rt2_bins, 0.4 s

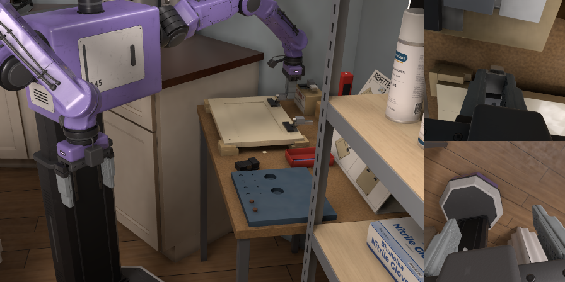R 340 -251 981, 0 0 -100, -1 -100 0, 94. L 151 804 858, -1 0 -100, 77 -64 0, 23. Base. Camera 1145 -757 1548, -60 67 -44, 74 67 1

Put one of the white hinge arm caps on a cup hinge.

0 128 128 128 128 128 128 0 128 128 126 128 128 128 255 128 128 128
